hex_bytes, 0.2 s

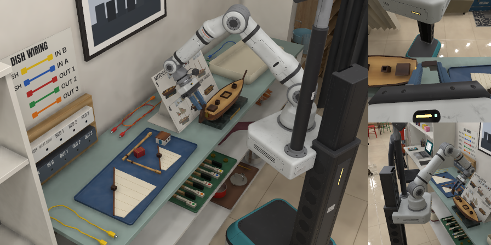R 79 1057 1604, 57 74 -36, -48 -5 -88, 35. Base. Camera 1224, 0 58 81, 100 0 0

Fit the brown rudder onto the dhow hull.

7AB73486380D7F28B0C75800800800
